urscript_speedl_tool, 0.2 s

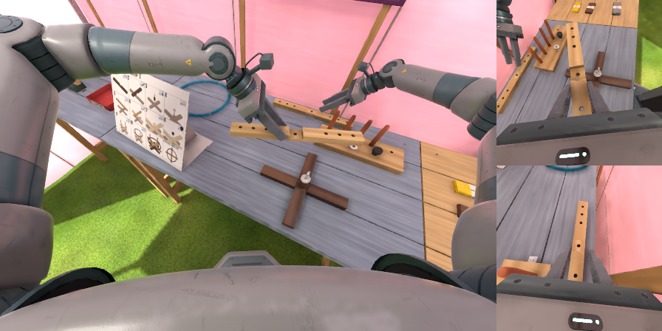R 356 511 681, -57 75 34, 48 -3 88, 45. L 102 377 382, 64 76 -7, -9 -1 -100, 40. Base. Camera 583, 0 83 56, 100 0 0

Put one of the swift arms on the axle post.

speedl(in_tool([0.000, 0.000, 0.000, 0.00, 0.00, 0.00]), a=5) # right
rq_move(164) # right
speedl(in_tool([-0.006, 0.026, 0.129, -0.41, 0.01, 0.53]), a=5) # left
rq_move(196) # left
set_base([0.000, 0.000, 0.00])
